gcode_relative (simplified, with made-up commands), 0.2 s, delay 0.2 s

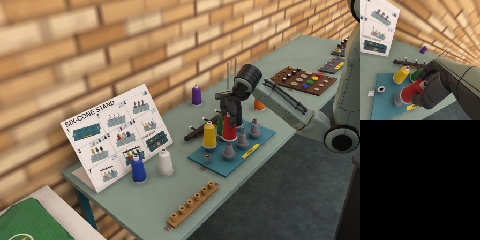R 406 218 1022, 2 -2 -100, 98 -21 2, 38, tips 20 26 148, 31 83 150, 8 84 150, -14 52 67. Base. Camera -510 750 1667, 81 -29 -52, -37 -93 -7

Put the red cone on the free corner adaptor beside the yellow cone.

G91 G1 X0.4 Y0.2 Z-15.1 A0.0 B0.0 C0.0 S23.6
